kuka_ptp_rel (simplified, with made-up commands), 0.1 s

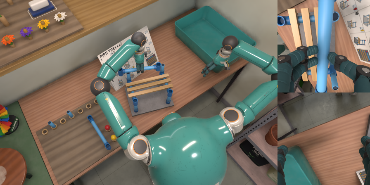R joints 90 96 -54 116 112 -101 -45, 375 -342 1098, 0 0 -100, 0 100 0, 126, tips 0 -75 146, 12 74 147, -12 74 147. L joints 116 47 -72 79 -73 102 52, 505 93 1125, -1 1 -100, 99 -13 -1, 14, tips 0 15 143, 12 -16 145, -12 -16 145. Torso joints 465. Base. Camera -172 262 2093, 47 -11 -88, -27 -96 -3

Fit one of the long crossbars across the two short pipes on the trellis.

R: PTP_REL {A1 0.03, A2 -0.14, A3 -0.02, A4 -0.03, A5 -0.04, A6 -0.05, A7 0.10}
L: PTP_REL {A1 0.21, A2 -2.84, A3 -0.80, A4 -3.90, A5 -0.66, A6 -0.17, A7 0.38}
L: GRIP(0.0)
